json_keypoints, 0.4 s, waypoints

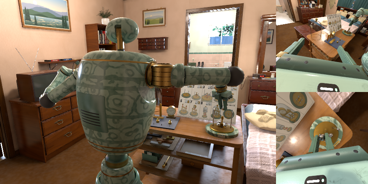R 577 -404 157, 24 -12 -96, -43 -90 0, 21. L 277 454 331, 77 -59 -26, -63 -77 -11, 110. Base. Camera -656 -623 537, 79 57 -23, 58 -82 -2
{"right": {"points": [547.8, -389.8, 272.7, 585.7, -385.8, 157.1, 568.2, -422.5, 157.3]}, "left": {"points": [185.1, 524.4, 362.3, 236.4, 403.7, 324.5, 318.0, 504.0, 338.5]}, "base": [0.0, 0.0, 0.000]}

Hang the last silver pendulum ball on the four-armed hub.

{"right": {"points": [551.5, -403.2, 200.4, 585.2, -413.5, 85.2, 574.2, -430.2, 85.2]}, "left": {"points": [185.2, 524.3, 361.9, 236.6, 403.6, 324.1, 318.1, 504.0, 338.1]}, "base": [0.0, 0.1, 0.000]}
